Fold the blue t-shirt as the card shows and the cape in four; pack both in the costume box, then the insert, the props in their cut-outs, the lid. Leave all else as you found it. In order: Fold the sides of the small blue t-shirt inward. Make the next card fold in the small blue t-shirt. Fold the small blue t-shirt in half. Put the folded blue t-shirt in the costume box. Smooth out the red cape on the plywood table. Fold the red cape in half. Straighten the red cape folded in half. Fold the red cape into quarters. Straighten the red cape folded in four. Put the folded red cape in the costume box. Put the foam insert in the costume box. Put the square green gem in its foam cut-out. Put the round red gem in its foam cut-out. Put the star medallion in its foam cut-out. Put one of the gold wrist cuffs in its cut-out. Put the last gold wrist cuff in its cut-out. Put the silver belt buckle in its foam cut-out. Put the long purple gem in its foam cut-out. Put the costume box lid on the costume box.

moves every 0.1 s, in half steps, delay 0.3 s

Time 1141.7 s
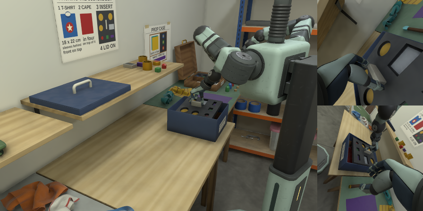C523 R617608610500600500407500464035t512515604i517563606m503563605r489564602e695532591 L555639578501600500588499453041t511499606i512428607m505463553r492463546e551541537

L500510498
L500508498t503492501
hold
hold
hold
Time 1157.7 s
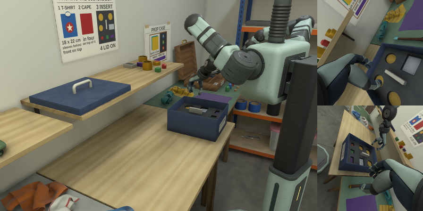C523 R617608610500600500407500464035t512515604i517563606m503563605r489564602e695532591 L552619576500600500564500424043t513487604i519432605m505431605r492466555e536525523

L484442489500534500500
L480442490500534500500
L476444491500534498500i500499500
L474446491500534498500
L472448491500534500500e463504438
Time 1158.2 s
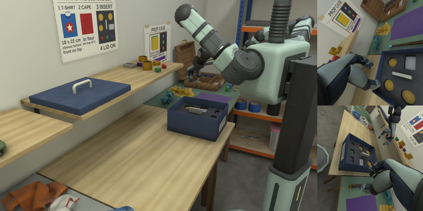C523 R617608610500600500407500464035t512515604i517563606m503563605r489564602e695532591 L548603574499600501537501407043t513489604i519433605m505432605r492466555e525517504

L472450491500534500500e468508445
L470454492500532500500e476508450
L467456490500532500500e479508455
L462460491500534500500
L458462492500534500500
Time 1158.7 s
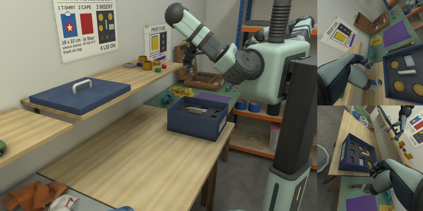C523 R617608610500600500407500464035t512515604i517563606m503563605r489564602e695532591 L540590573500600501506501400044t513489604i519432605m505432605r492466555e516517487

L448464494500534500500
L440464496500534500500
L433468499500534500500
L429472504500532502500
L432482508500530502500
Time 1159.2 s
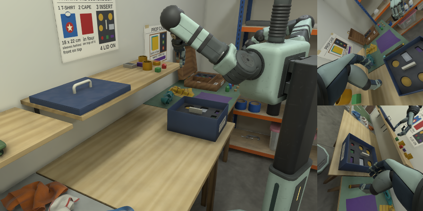C523 R617608610500600500407500464035t512515604i517563606m503563605r489564602e695532591 L529580572500600500477500403044t513489604i519432605m505432605r492466555e513519480

L438492508500524500500
L447504509500516500500
L451510510500508500500
L459514510500504500500
L465516509500504502500
